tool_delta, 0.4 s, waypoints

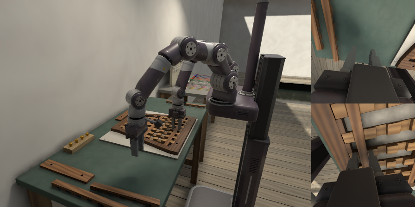R 134 519 1050, 0 100 0, -92 0 39, 28. L -69 438 670, 0 100 0, 39 0 92, 34. Base. Camera 566, 0 33 94, 100 -1 0

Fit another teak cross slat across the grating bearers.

R460511445500500511506 L566472528500500499500 B500500500
